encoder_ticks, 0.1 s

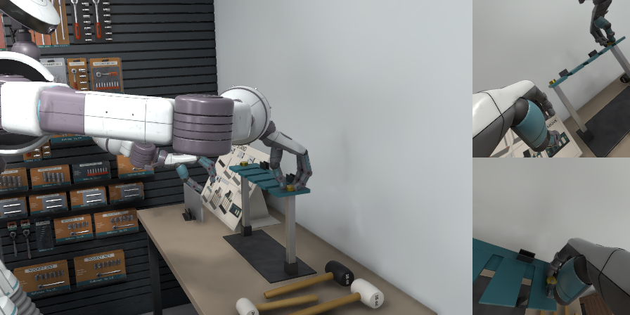R joints 102 46 -91 106 49 -79 81, 769 -176 290, -1 0 -100, 96 -28 -1, 16, tips 19 40 153, 30 76 154, 5 76 154. L joints 86 73 -103 125 -25 -41 104, 645 257 203, 54 -15 -83, -80 21 -57, 34, tips 21 -31 153, 29 -85 154, 6 -85 154. Torso joints 512. Base. Camera 114 -1455 693, 35 91 -22, 93 -37 -4
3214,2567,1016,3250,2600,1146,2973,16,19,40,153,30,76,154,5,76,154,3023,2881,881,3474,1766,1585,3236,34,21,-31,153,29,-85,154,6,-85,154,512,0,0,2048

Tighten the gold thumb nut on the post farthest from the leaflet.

3212,2558,1018,3245,2596,1122,3004,0,26,68,143,29,58,147,7,65,150,3023,2881,882,3474,1766,1586,3237,34,22,-31,153,29,-85,154,6,-85,154,512,0,0,2048
